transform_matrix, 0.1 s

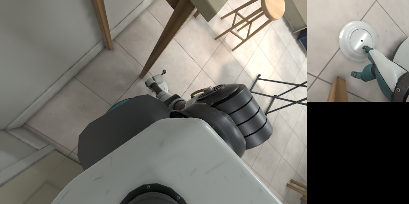R 301 -346 71, 51 17 -84, -80 -27 -54, 96, tips 20 28 125, 26 140 100, 0 142 109, -17 142 101, -34 117 93. Base. Head -35 65. Camera 251 -35 1015, -13 -24 -96, -50 -82 27
matrix: 0.322 -0.796 0.512 0.301 -0.947 -0.274 0.170 -0.346 0.005 -0.540 -0.842 0.071; gripper: 0.096; thumb: 0.020 0.028 0.125; index: 0.026 0.140 0.100; middle: 0.000 0.142 0.109; ring: -0.017 0.142 0.101; little: -0.034 0.117 0.093
base: 0.000 0.000 0.000
head: -0.610 1.133

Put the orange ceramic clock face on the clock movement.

matrix: 0.312 -0.789 0.530 0.303 -0.950 -0.259 0.174 -0.344 0.000 -0.557 -0.830 0.069; middle: -0.004 0.138 0.113; ring: -0.017 0.141 0.101; little: -0.035 0.118 0.091
base: 0.001 0.001 -0.001
head: -0.607 1.131
